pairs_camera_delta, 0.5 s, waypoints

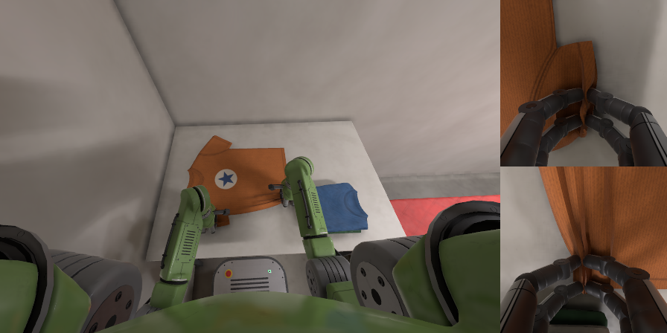R 161 143 813, 0 53 85, -6 -85 52, 1, tips 18 -9 144, 18 7 143, -18 8 144, -18 -8 144. L -163 233 757, 0 53 85, 5 85 -53, 0, tips 19 9 144, 18 -6 144, -18 -8 144, -18 9 144. Base. Head -3 58. Camera 779, 0 -53 -85

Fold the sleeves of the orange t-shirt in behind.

R: position x=+0 y=-2 z=-3 rotation rx=+0.0 ry=-0.2 rz=-0.2 grip=-1 thumb thumb_x=+0 thumb_y=+19 thumb_z=-10 index index_x=+0 index_y=-24 index_z=-14 middle middle_x=+0 middle_y=-27 middle_z=-15 ring ring_x=+0 ring_y=+26 ring_z=-15 | L: position x=+0 y=-7 z=-3 rotation rx=+0.0 ry=-0.1 rz=-0.2 grip=+1 thumb thumb_x=+0 thumb_y=-18 thumb_z=-9 index index_x=+0 index_y=+25 index_z=-15 middle middle_x=+0 middle_y=+28 middle_z=-16 ring ring_x=+0 ring_y=-28 ring_z=-16 | base forward=+0 left=+0 turn_left=+0.0
